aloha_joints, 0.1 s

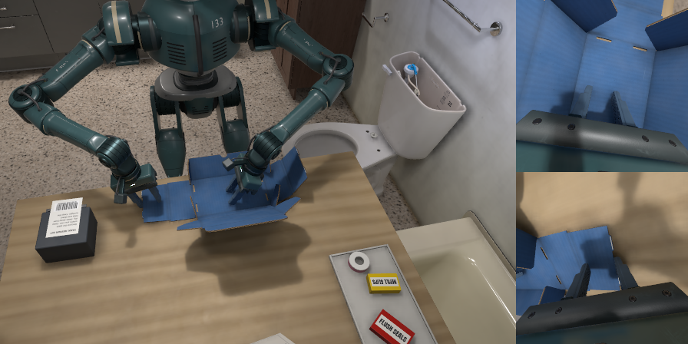R joints 68 52 -76 101 -95 79 48, 459 -207 26, 1 24 -97, -2 -97 -24, 44. L joints 87 30 -105 90 -75 50 -39, 482 27 18, -1 -47 -88, -100 2 0, 36. Torso joints 354. Base. Camera 1167 -98 924, -63 19 -75, 24 97 4
[1.517, 0.518, -1.838, 1.567, -1.307, 0.873, -0.682, 0.32, 1.185, 0.916, -1.323, 1.771, -1.655, 1.374, 0.838, 0.40, 0.354, 0.000, 0.000, 0.000]

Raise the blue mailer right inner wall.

[1.494, 0.504, -1.850, 1.548, -1.318, 0.857, -0.687, 0.32, 1.181, 0.923, -1.281, 1.770, -1.572, 1.346, 0.805, 0.36, 0.353, 0.000, 0.000, 0.000]
